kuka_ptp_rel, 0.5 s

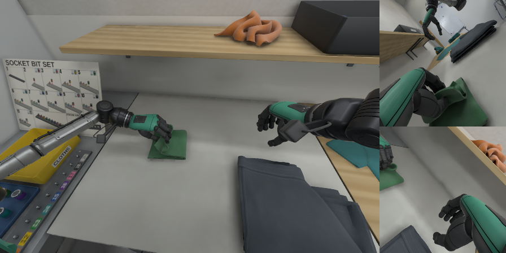R joints 49 67 -40 139 50 -71 44, 442 -151 984, 16 5 -99, 93 34 17, 32, tips 15 23 125, 21 70 125, 4 71 125, -13 71 122, -27 72 110. L joints 46 54 -49 83 130 -65 -89, 493 169 849, 6 -48 -87, -2 87 -49, 3, tips 15 -43 121, 21 -62 125, 4 -60 125, -13 -55 122, -27 -57 109. Torso joints 242. Base. Head 8 38. Camera 140 12 1296, 70 11 -71, 14 -99 -2

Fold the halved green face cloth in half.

R: PTP_REL {A1 0.02, A2 0.04, A3 0.05, A4 0.03, A5 0.06, A6 -0.01, A7 0.00}
R: GRIP(32.0)
L: PTP_REL {A1 -0.38, A2 1.01, A3 -0.79, A4 -2.23, A5 2.93, A6 -1.22, A7 -3.86}
L: GRIP(0.0)
